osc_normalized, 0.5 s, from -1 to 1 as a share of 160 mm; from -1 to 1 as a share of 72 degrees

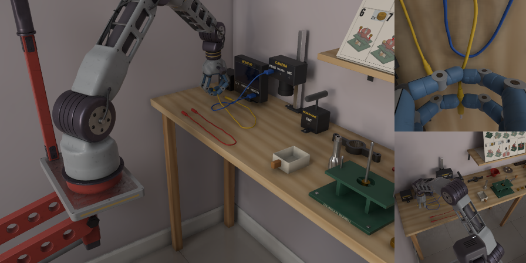R 906 252 35, 6 2 -100, -99 14 -5, 0, tips 22 -3 129, 18 7 130, -18 9 130, -18 -9 130. Base. Camera 38 -1042 655, 46 77 -45, 85 -53 -3

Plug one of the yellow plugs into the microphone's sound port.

[-0.077, -0.459, 0.443, 0.168, -0.345, -0.221, 0.99, 0.000, 0.000, 0.000, 0.000, 0.000, 0.000, 0.000, 0.000, 0.000, 0.000, 0.000, 0.000, 0.000, 0.000, 0.000]
